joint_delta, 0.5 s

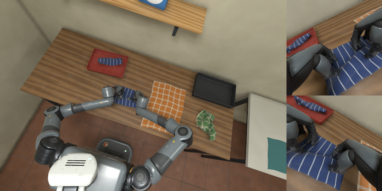R joints 78 53 -105 107 46 -39 97, 564 -47 31, -20 23 -95, 98 7 -19, 30, tips 17 24 124, 26 70 124, 6 70 124, -13 40 67. L joints 31 41 -51 107 31 -69 70, 559 66 31, -16 -26 -95, -98 -3 17, 27, tips 17 -25 124, 26 -70 124, 6 -69 125, -13 -40 67. Torso joints 707. Base. Camera 201 -104 1146, 35 0 -94, 30 -95 11

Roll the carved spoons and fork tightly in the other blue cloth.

R498496498487451508530485t501510498i500494499m500494499r500500497 L504504490495474524512489t500495500i500506500m500506500r500500500 T498 B500500500
